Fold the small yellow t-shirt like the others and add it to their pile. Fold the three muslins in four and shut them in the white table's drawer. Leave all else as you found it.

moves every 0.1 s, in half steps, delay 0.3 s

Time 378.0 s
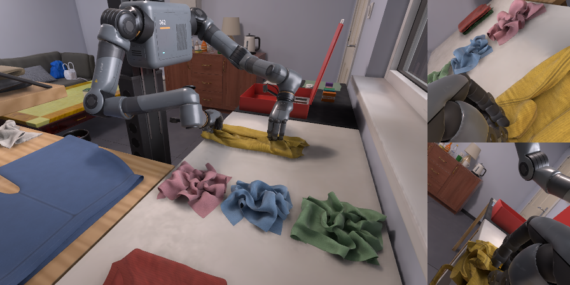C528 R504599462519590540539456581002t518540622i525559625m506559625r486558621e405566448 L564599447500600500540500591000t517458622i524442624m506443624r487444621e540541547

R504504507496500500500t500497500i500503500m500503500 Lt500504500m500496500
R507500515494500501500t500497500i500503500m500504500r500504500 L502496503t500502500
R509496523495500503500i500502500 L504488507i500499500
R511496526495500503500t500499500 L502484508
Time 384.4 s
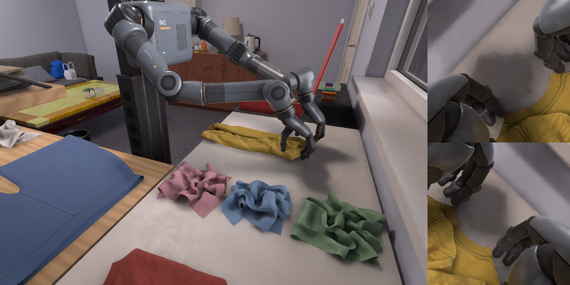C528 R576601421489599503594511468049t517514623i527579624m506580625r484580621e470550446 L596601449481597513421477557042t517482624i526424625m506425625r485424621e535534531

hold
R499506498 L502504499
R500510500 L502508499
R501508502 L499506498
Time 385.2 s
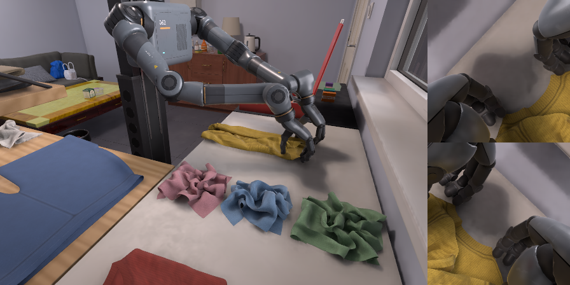C528 R576602421490599503594511468049t517514623i527579624m506580625r484580621e470550446 L597602449482597513421477557042t517482624i526424625m506425625r485424621e534534530

R499502498
L500502500
R500504500 L498504501
R500504500 L498504501
R498504501
R498504501
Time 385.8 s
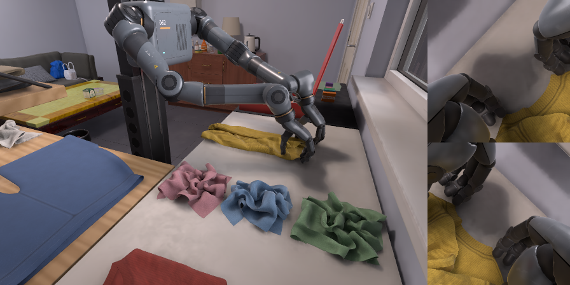C528 R576603421490599503594511468049t517514623i527579624m506580625r484580621e470550446 L597602449482597513421477557041t517482624i526424625m506425625r485424621e534534530

R500506500 L498504501
Rt500502500i500498500m500498500r500498500 Lt500499500i500501500m500501500r500502500
R498506501t501508500i500496500r501494500 L499506503t501493499i500504499m500502499r501506500
R497506502t501517498i499492499m500495499 Lt501486498i499508499m500504499
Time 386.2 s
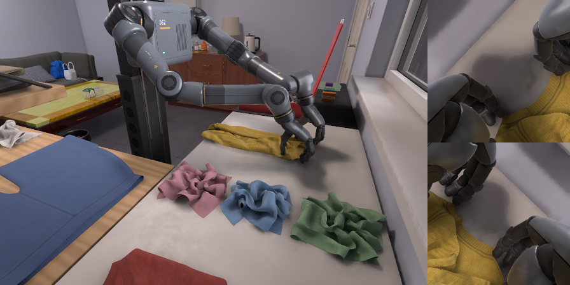C528 R576603421490599503594510468049t517514623i527579624m506580625r484580621e470551446 L596602449482597513421478557041t517482624i526424625m506425625r485424621e534534530

R494506501t502528494i499484498m500492498r500495500 L498504504t502475494i499513497m500507498r500505500
R494504501t503533489i498480496m500488497r500496500 L497502502t503469489i499518495m500511497r500503500
R494502501t502522492m500490498r501494500 L498502501t502477492m500510498r500504500
R496502500t500506499i499493499m500493500r501493500 L496502500t501492497i499507499r500505500
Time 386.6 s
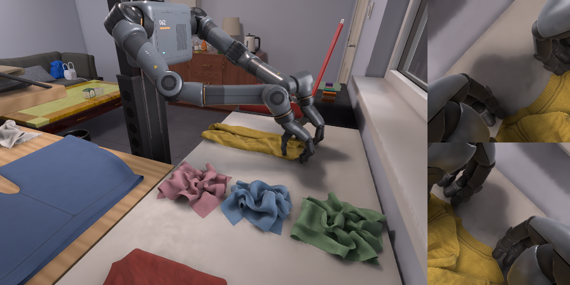C528 R576603421490599503594510468033t517525623i526574624m506576624r485574621e469551446 L596603450482597513421478557027t517473622i526430624m506427624r485430621e534535531

R496502500t499494504i500498501m500497501r501492500 Lt499503503i500502501m500503501r501506500
Rt499492504i500500501m500499501 L497502502t500506503i500501501m500501501r500505500
R496504500t499491504i500503501m500501501r500499500 L498504504t499508504i500499501m500499501r500502500
R496504500t499488503i500505501r500502500 L498506504t499512505i500496502m500498502r500499500
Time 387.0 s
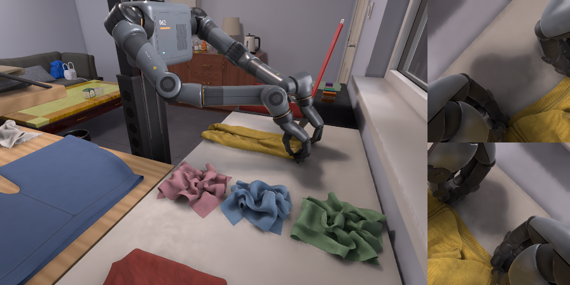C528 R574604421490599503594511468000t518546617i525560622m506565623r486567621e468552446 L595604450482597513421477557000t519452616i525441622m506438622r486435621e534536531

R494504501t499487504i501506502r500503500 L498506504t499514505i501494503m500497502r500497500
R494506501t499491503i500503502m500499501r500500501 L498506504t499509503i500496502m500500501r500499500
Rt500500501i500502501m500501501r500496500 L498508504i500496502
R497508502t501512497i500496499m500498500r500495500 L497508502t500499500i500499501m500502500r500503500
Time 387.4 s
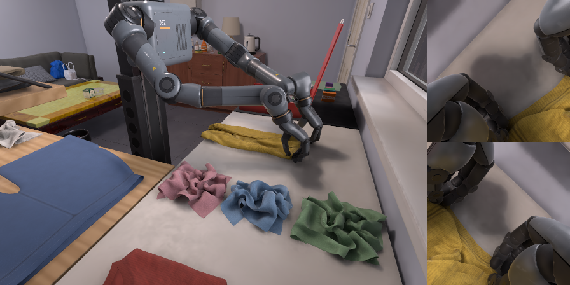C528 R574604422490599503594510468011t517536621i525562623m506565624r486565621e468553446 L595604450482597513421478557007t517462622i525441623m506437624r486437621e534537533

Rt502523492i499489496m500494498r500496500 Lt500495499m500501500r501506500
R496508500t504530487i499484494m500491496 L498508504t501486496i500505498m500503499
R496504500t504524488i499486495m500492497r500498500 L498506504t503476491i499511496m500506497r500504500
R496504500t504521489i499485495m500494498 L497504502t504470485i499515493m500509496
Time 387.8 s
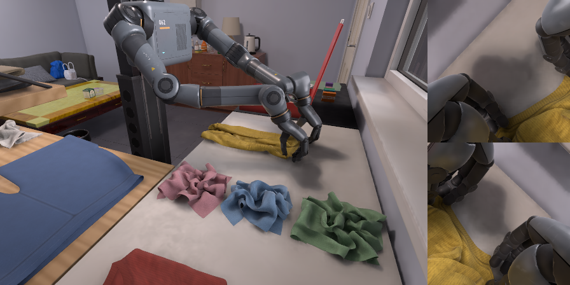C528 R573604422490599503594510468009t517537622i525562624m506565624r486562621e467553446 L594604451482598513421478557012t517468623i525440624m506438624r486438621e535537534

R496504500t504519490i499484494r500498500 L497502502i499513495
R495504503t503516491i499486494m500493498r500497500 L497502502t504480489i499514494m500505498r500501500
R495504503t504516491m500492498 L497502502t504481490i499515494r500502500
R500500500t504517491i499485494r500497500 L500500500t500512505i500497502m500497503
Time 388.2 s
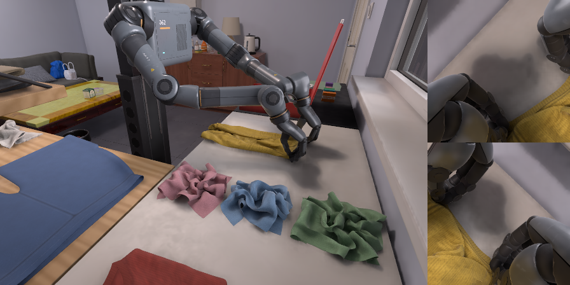C528 R572604422490599503594510468000t518551617i524556623m506560622r486560621e466554446 L594604451482597513421478557000t517452618i524445622m506444622r487443621e535538535

Rm500491497 Lt501508505i500499502m500499503r500505500
Ri499484493 Lt501506504i500501501m500501502r500505500
Rt504518490i499483493r500499500 Lt500500502i500502501m500504501r500505500
Rm500491496r500499500 Lt500497501i500503501m500505500r500505500
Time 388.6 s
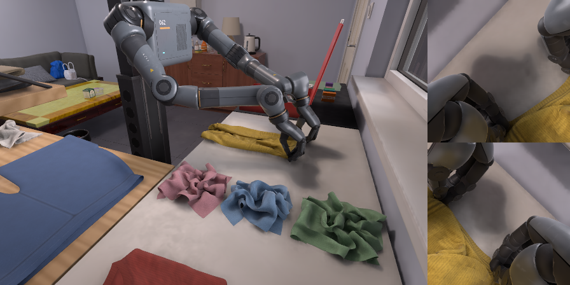C528 R572604422490599503594511468000t517552617i524557623m506559623r487556621e466554446 L593604451482597513421478557000t516455621i524444624m506443623r487445621e535538535

Rt505519489m500490496 Lt500496500i500504500m500505500
Rr500499500 Lt500495500i500505500m500506500
Ri499483492 Lt501493498m500502499
Rr500499500 Lt503478491i499512495m500506496
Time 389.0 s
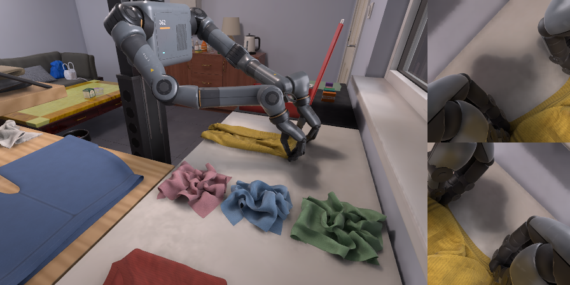C528 R572604422490599503594511468000t517552618i524556624m506559624r487555621e466554446 L594604451482597513421478557000t516459624i524447625m506447625r487451621e535538535

L498502501500500500500t505465483i498520491m500510494
R497494502499498498500 L493492504499502498500t507461479i498523489m500512494
R491482505501494497500 L488480507497504495500
R488476507500492496500 L484470508496506493500
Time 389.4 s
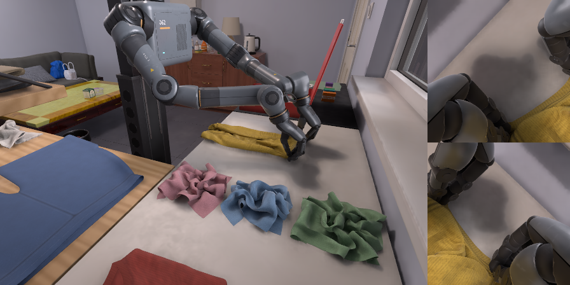C528 R572604422490599503594511468000t517552618i524556624m506559624r487554621e466554446 L594604451482597513421478557000t516456624i524449625m506449624r487452621e535539535

R486474508498492497500 L482468509496506493500
R485476507499492498500m500490496 L482470509494506494500
R488476507501492497500 L484472508495506496500
R485480507500494496500 L484476508495506496500
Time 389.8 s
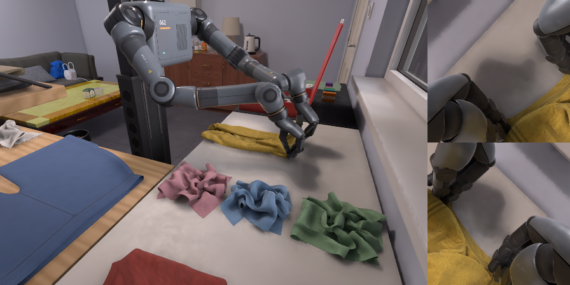C528 R570600423492600502596508472000t516552618i524556624m506558624r487554621e462556444 L591599452486598511422482561000t515453623i524449625m506448625r487452621e537543544

R485482507500494496500t505520489i499482492 L480480510497504495500
R484484508500492496500 L477482509497504495500
R482484509500492496500r500499500 L477482509495504496500
R481484507500494496500m500489495 L478484511495504496500
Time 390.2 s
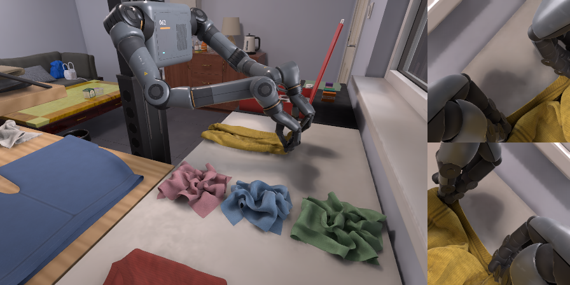C528 R567595425495600501597505477000t516552618i524556624m506558624r487554621e457558443 L587594454491599508424488564000t515453623i524449625m506448625r487452621e538546551

R481484507501494497500t505520488 L480482510495504496500
R482484509501494497500 L478482511495506496500
R484486508500494496500 L478484511497506495500
R489490504 L488490507498502497500
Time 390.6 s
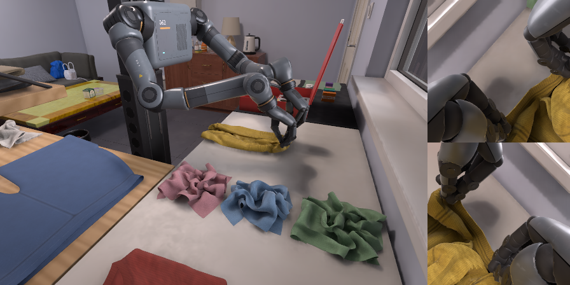C528 R563592427498600500598502483000t516552618i524556624m506558624r487553621e452560442 L582590456495600505426493567000t515453623i524449625m506448625r487452621e537549557

R497496502500498500500
Lt502504500i500500499m500501499r500496500
hold
R500500500 Lt501504500m500500499
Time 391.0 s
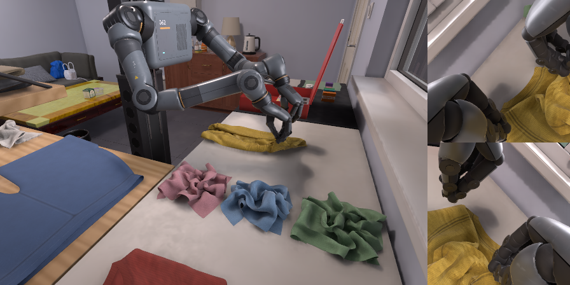C528 R560589428500600500599500486000t516552618i524556624m506558624r487553621e450561442 L579587458498600502428497569000t515453623i524449625m506448625r487452621e537550560

Lt501491496i499506498m500502499
Lt502488495i499507497m500503498
Lt501497499i500502500m500501500
Lt501498499
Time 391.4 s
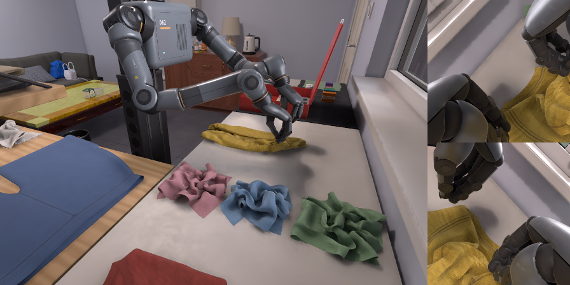C528 R560589428500600500599500486000t516552618i524556624m506558624r487553621e450561442 L579587458497600502428496569000t516458623i524448625m506449624r487449621e537550560

hold
Li500502499
hold
hold
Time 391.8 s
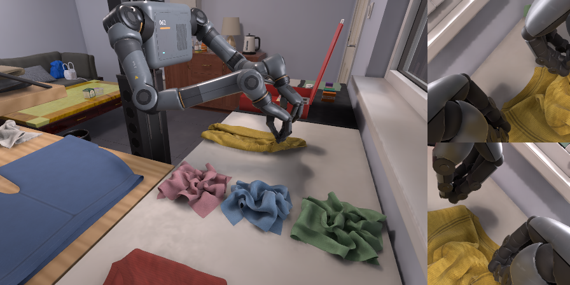C528 R560589428500600500599500486000t516552618i524556624m506558624r487553621e450561442 L579587458497600502428496569000t516458623i524448625m506449625r487449621e537550560

Lt500497499
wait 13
Lt500498499
hold
hold
hold
hold
hold
hold
R510508494500502500500 L507504496i500501500m500499500
R522516489501506502500 L516508492501498502500t500501500i500498500m500498500r500498500
R526520489501506502500 L523510491502498503500t500508500i501490501m500492500r499493500
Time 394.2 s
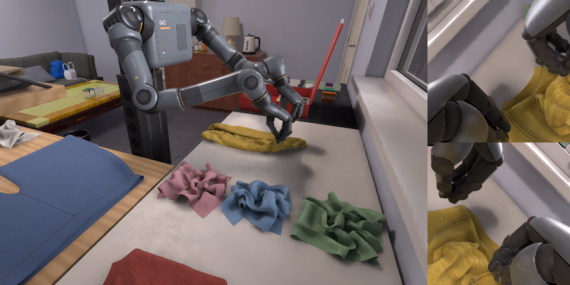C528 R560589428500600500599500486000t516552618i524556624m506558624r487553621e450561442 L579587458497600502428496569000t515458623i524448625m506449625r487449621e537550560

R523520488499506503500 L523510491504498502500t500506500i500495500m500495500r500496500
R523518488500506504500 L521510492503496501500t500509500i501492500m500492500r499492500
R523518488499506503500 L519510493501496502500t501504501i500497500m500496501r500496500
R521522488499504503500 L521510492501496502500t501508501i501493500m500492500r499492500
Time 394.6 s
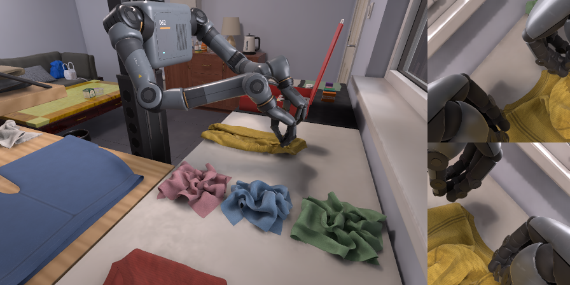C528 R565593425498600500598502482000t516552618i524556624m506558624r487553621e455559442 L583589456496600504427494568004t515463623i525441625m506443625r487444621e538548556

R519524489501504502500 L521512492500494500500t501503501i500497500m500497500r500496500
R519526489501506502500 L520512490500492500500t500507500i501493500m500493500r499492500
R517524490 L518510491500494500500t500507500i501494500m500493500r499493500
R510514494t503512493i499486494m500492496r500501500 L511506496
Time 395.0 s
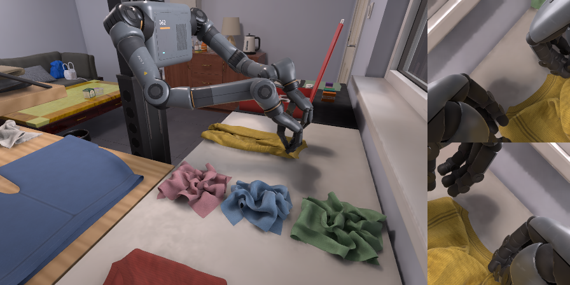C528 R570598423496600501598505479000t516552618i524556624m506558624r487553621e461556443 L588592454494600505424493565018t516470623i525436625m506436625r486436621e538547552

Rt501495502i500496499m500497499r500504500 L503504498499498498500
Rt501481505i500504500m500503500r499508500
Rt501482505i500503500m500502500r499506500 L500502500500500500500
Rt501480504i501508501m500508501r499508500 L500502500
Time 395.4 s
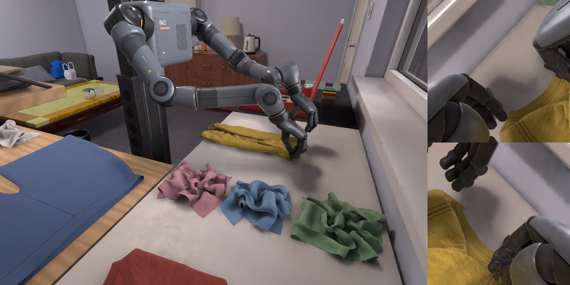C528 R572602421495600502597505477000t516551619i524557624m506558624r487554621e464555444 L591593453494600504422493563031t516477623i526430625m506429625r485430621e537546549

Rt500493501i500503500m500502500r500503500 L500502500
Rt500492500i501507500m500506500r499507500 L500502500
R498498501t500498500i500502500m500501500r500502500 L498502501i500499500r500499500
R498488501t500493500i501507500m500507500r499506500 L498504501
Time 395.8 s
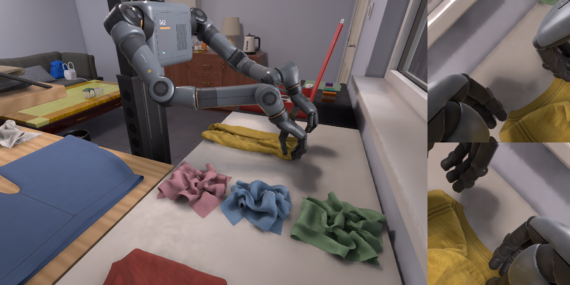C528 R572602421495600501597505477015t517531624i525563625m506563625r486563621e463555444 L591594453494600504422493563031t516477623i526430625m506429625r485429621e537546549

R497478502500498500500t500497500i500502500m500503500r500502500 L500506500t501501500m500499500r500499500
R497474502500496500500t500494500i501505500m500506500r499506500 L500506500
R497474502500496500500 L500504500
R497482499500496500500
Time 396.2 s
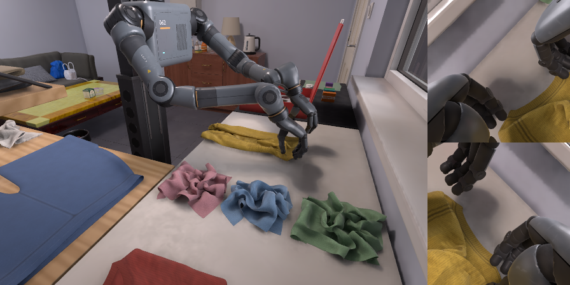C528 R572599421495600501597505477026t517526624i525568624m506568624r486568621e463555444 L591595453494600504422493563032t516477623i526429625m506429625r485429621e537546549

R497494499
Ri500501500
hold
hold
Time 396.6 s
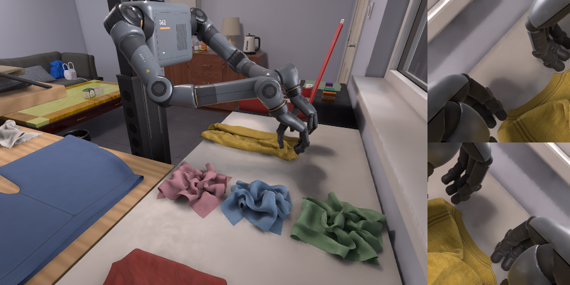C528 R571596422495600501598505480033t517522624i526571624m506572624r485572621e462554443 L591595453494600504422493563033t517478623i526429625m506428625r485428621e537546549

hold
hold
L498498501
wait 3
R496500500501490497500t500499500i500501500m500501500r500501500 L499500503496510498500t500501500i500498500m500499500r500499500
R491500501500478493500t500498500i500502500m500502500r500502500 L497500507492522495500t500502500m500498500r500498500e509504530
R490500499501474490500m500502500 L496502509491524493500r500498500
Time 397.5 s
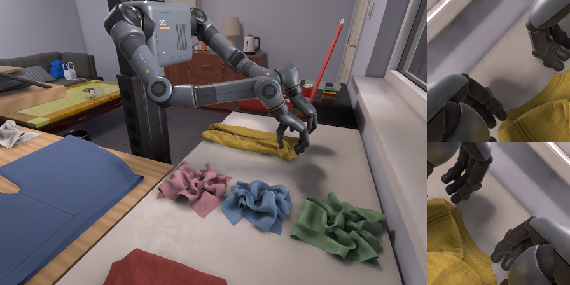C528 R571596422495600501598505480033t517522624i526572624m506572624r485572621e462555443 L590595453494600504422493563033t517478623i526429625m506428625r485428621e537546550

R490498499501472490500t500497500i500502500m500503500r500502500 L495500508491524493500t500502500i500498499r500498500
R488500500502472492500t500498500m500502500 L497500507491524493500t500502500m500498499r500498500
R487500498502474492500t500497500i500502500m500502500r500502500 L498500508491524493500i500498500m500498500
R490498499501474490500t500498500 L498502508492526495500t500502500i500498500m500498500r500498500
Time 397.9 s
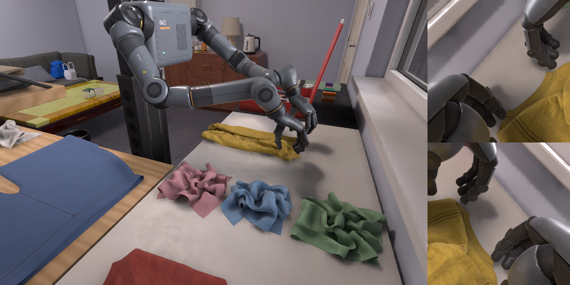C528 R570595422501600501600499499037t517520624i526574625m506574624r485574621e458555440 L590595455499600499434500575037t517480623i526427625m506426625r485426621e538548556

R490500499501474490500t500498500i500502500m500502500r500502500 L498502508492526495500t500503500i500497500m500497500r500497500
R490500499502474492500 L498500508490524495500m500498500r500498500
R488500500502474492500t500498500i500502500m500502500r500502500 L498500508490524495500t500502500i500498500m500498500r500498500
R489500497500474493500i500502500 L498500508492524495500t500502500
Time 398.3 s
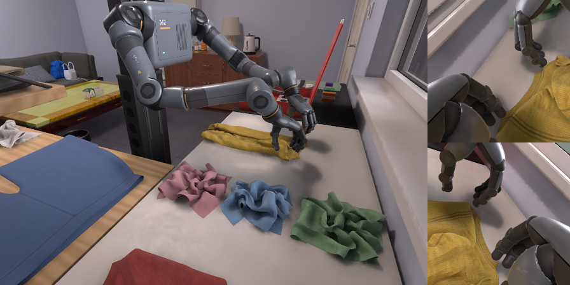C528 R568595422508600503598491519042t517517623i526576625m506576625r485576621e455555437 L590596456503600493450507586042t517482623i526424625m506424625r485424621e539548562

R490502499500474493500 L497502507492522495500i500499500m500499500
R495508499501482495500 L499508503495516496500
R498516501 L500516500497508499500
R501518502502498499500 L501518497
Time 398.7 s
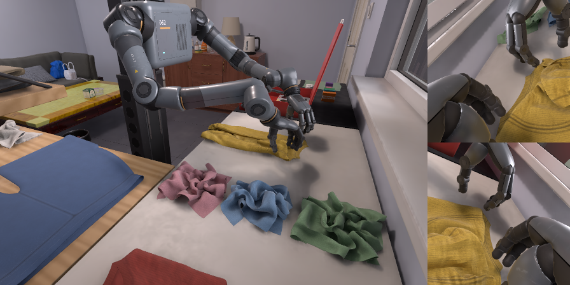C528 R566595422514599505591485538046t517516623i526578625m506578625r485578621e453554434 L589596457505599486467515593046t517485623i526422625m506422625r485422621e541547567

R501518502502496499500 L499520498498502501500
R503516501 L499520498497504499500
R503516501500498500500 L499518498
R501510502 L500510500
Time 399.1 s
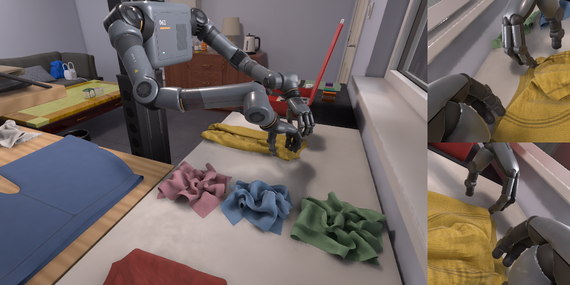C528 R566599422515599507589483542046t517516623i526578625m506578625r485578621e454554435 L589600457505599484471517594046t517485623i526422625m506422625r485422621e540547567

hold
hold
hold
R500500500 L502500499
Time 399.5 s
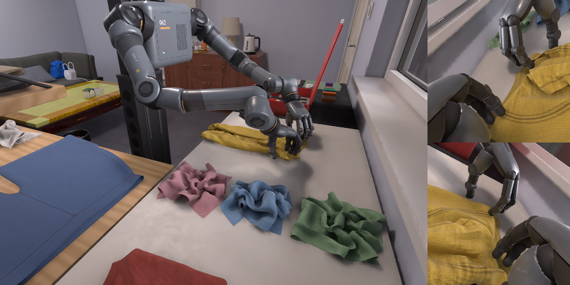C528 R566601422515599507589483543046t517516623i526578625m506578625r485578621e455554435 L589602457505598483472518594046t517485623i526422625m506422625r485422621e540548566

R501504502 L502504499
R501506502 L499504498
R502506499 L499506498
R500506500 L500506500
R500508500 L500506500
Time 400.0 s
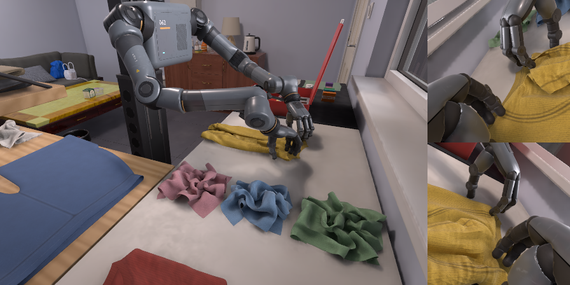C528 R566602422515599507589483543046t517515623i526578625m506578625r485578621e455554435 L589603457505598483472518594046t517485623i526422625m506422625r485422621e540548566

hold
L502508499
hold
hold
R502508499t500503500i500499500m500499500r500496500 Lt500497500i500501500m500501500r500504500
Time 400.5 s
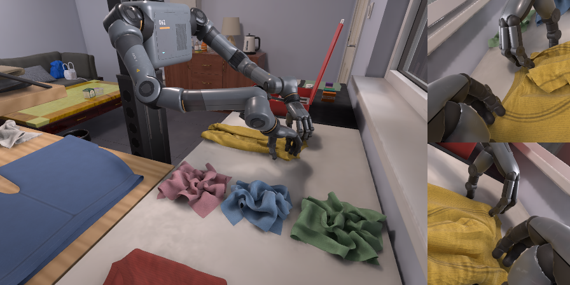C528 R566602422515599507589483543046t517515623i526578625m506578625r485578621e456553436 L589603457505598483472518594046t517485623i526422625m506422625r485422621e540548565

R503510501t500510499i500495499m500497499r500495500 L501510497t500489499i500505499m500503499r500505500
Rt501519497i499490499m500495499 Lt501480497i499510499m500506499r500505500
R503510501t503530492i499484497m500491498r500497500 L501508495t502469492i499517497m500509498r500504500
R503506501t503525492i499486497m500491498r500496500 Lt503468488i498519495m500512497r500504500
R504502502t501514496i499490498m500492499r501494500 L501502497t502480493i499514497m500510498r501506500
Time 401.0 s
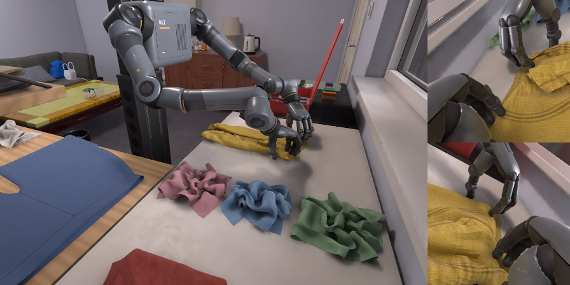C528 R566602422515599507589484543039t517520623i526575624m506576624r485574621e456553436 L589603456505598483472517594039t517480623i526425624m506424624r485426621e540548565

R502500503t500503501m500494500r501493500 L501502497t500496500i500506499m500506500r501507500
R502504503t499497503i500497501m500497501r501494500 L501504497t500503503i500503500m500502501r501507500
R503508501t499497502m500498500r501494500 L501506497t500504503i500502500m500501501r500504500
R504508500t499496502i500499500m500498500r500495500 L502508496t499510504i500498501m500498501r500499500
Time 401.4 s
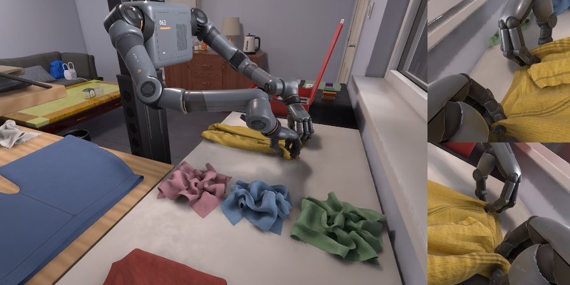C528 R567604423515599507589483543004t519544617i525562622m506566622r485569621e457553436 L590605455505598483472518594000t518454617i525439622m506436622r486432621e539548564

R503510501500500500500t499496502i500501501m500499501 L502508496t499514504i500495502m500498502
R504510502t499493503i500503501m500500501r500501500 Lt499515504i500494502m500497502
Rt499490503i500505502m500502501r500501500 L502510496t499508503r500503500
R503510501t500498501i500501500m500499500r500498500 L502512496t500500501i500501500m500500499r500504500
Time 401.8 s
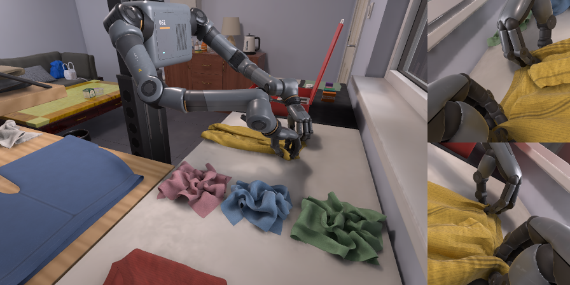C528 R568604423515599507589483543004t518541620i525560623m506564623r486562621e458553437 L590605455505598483472518594004t518459620i525439623m506436623r486436621e539548563

R504510500t500507498i500494498m500497499 Lt501489497i499508498m500503499
R504510500t502517493i499488496m500493497 L501512497t503477490i499515495m500507497
R504510500t503524489i499485495m500492497 L502510496t504474487i499517494m500509497r500501500
R503508501t503523488i499485494m500492497 L503508498t503479489i499515494r500502500
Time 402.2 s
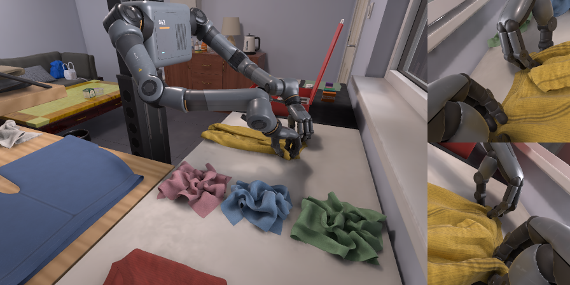C528 R568604424516598507588483543007t518539621i525562624m506564624r486561621e458553437 L590605454505598483472518594010t517462621i525436624m506435624r486438621e539548562

R503508501t504523488i499485494r500499500 Lm500506498
Rt504524488i499484494m500491497r500498500 L502508496t504479489i499516494m500507498r500502500
R504508500i499483494 L502508496i499517494r500502500
L502510496t504479489
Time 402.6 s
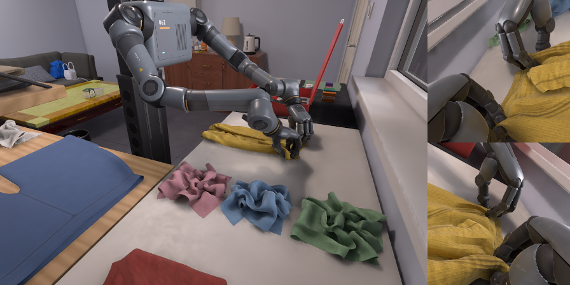C528 R569604424516598507588483543000t517544620i525560623m506561623r486560621e459553437 L590605453505598483472518594000t517453619i525440623m506440622r486439621e539548561

R503510501t504525487i499482493m500490496r500498499 Lt504478488i499518493m500508497r500502500
L502508499r500502500
R502508499
Rt504526486m500490496r500499500 L502510499
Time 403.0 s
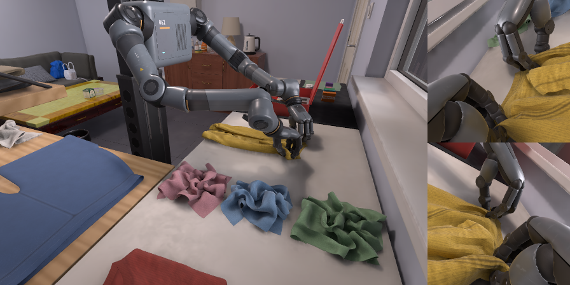C528 R569604424516598507588483543000t517544620i525559624m506561624r486558621e459553437 L590605453505598482472518594000t517453619i525440624m506440623r486441621e539547561

Lt505477488i499518493
hold
Lm500508497r500501500
Ri498482492 Li498519492
Lt505477487m500509497
hold
Lr500501500
L501510502t505476487i498520492
R500504500499500498500 L499502503501500497500
R497494502499502494500 L495486503499498494500
R494484501497502490500 L491472505498498492500m500510496r500501500
